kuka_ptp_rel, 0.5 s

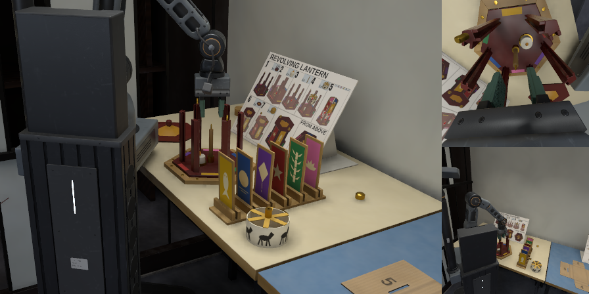R joints 84 -1 138 0 42 82, 89 -285 972, 0 0 -100, -24 97 0, 40. Torso joints 506. Base. Camera -1350 -533 1449, 92 14 -37, 16 -99 2

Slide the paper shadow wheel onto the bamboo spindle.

PTP_REL {A1 0.02, A2 -6.36, A3 -3.87, A4 0.00, A5 10.25, A6 -0.01}
